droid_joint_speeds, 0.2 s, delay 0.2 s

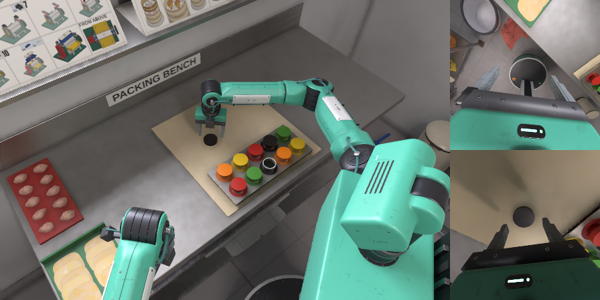R joints 56 63 -56 95 -104 94 -78, 583 -448 61, 0 1 -100, -96 -26 0, 75. L joints 101 40 -84 116 -76 98 -102, 483 134 261, 0 0 -100, 0 -100 0, 110. Torso joints 640. Base. Camera 261 348 1083, 19 -57 -80, -94 -35 3

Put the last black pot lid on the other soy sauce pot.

[-0.01, 0.00, 0.00, 0.00, -0.01, -0.01, 0.00, 0.32, 0.00, 0.00, 0.00, -0.01, 0.00, 0.00, 0.00, 0.00, 0.000, 0.000, 0.000, 0.00]
